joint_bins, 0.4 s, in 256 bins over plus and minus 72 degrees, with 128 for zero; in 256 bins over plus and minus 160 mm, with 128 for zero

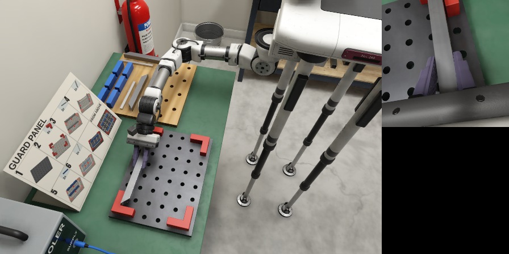R joints 5 84 -87 98 -94 45 -1, 605 534 61, -5 75 -66, 100 6 -1, 25. Torso joints 618. Base. Camera 280 952 999, 16 -55 -82, -96 -29 0

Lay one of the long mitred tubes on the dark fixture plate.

128 127 127 128 127 127 127 0 128 128 128 128
